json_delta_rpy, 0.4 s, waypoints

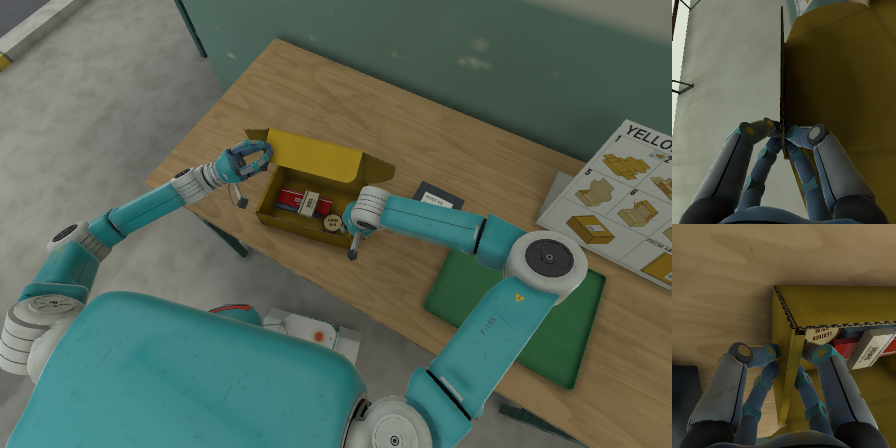R 443 -123 863, 21 20 -96, 68 67 29, 10, tips 0 -12 122, 12 0 122, 0 12 123, -15 0 123. L 506 98 1018, 49 -83 28, -18 -41 -90, 1, tips 0 6 123, 9 0 122, 0 -8 122, -7 0 123. Base. Camera 130 -186 1632, 36 13 -92, 26 -96 -4

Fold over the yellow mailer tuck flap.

{"right": {"position": {"x": -0.1, "y": 0.6, "z": 0.3}, "rotation": {"roll": 0.5, "pitch": 0.1, "yaw": 0.5}, "grip": 0.00, "thumb": {"thumb_x": -1.0, "thumb_y": 17.0, "thumb_z": -10.2}, "index": {"index_x": -26.9, "index_y": 0.0, "index_z": -19.9}, "middle": {"middle_x": -4.0, "middle_y": -28.0, "middle_z": -22.0}, "ring": {"ring_x": 31.0, "ring_y": 0.0, "ring_z": -23.0}}, "left": {"position": {"x": 11.1, "y": -1.2, "z": -15.1}, "rotation": {"roll": -0.1, "pitch": -17.1, "yaw": 0.5}, "thumb": {"thumb_x": -1.0, "thumb_y": -20.3, "thumb_z": -15.2}, "index": {"index_x": -28.9, "index_y": 1.0, "index_z": -24.0}, "middle": {"middle_x": -3.0, "middle_y": 27.0, "middle_z": -21.0}, "ring": {"ring_x": 27.0, "ring_y": 1.0, "ring_z": -21.0}}, "base": {"forward": -0.2, "left": 0.0, "turn_left": 0.0}}
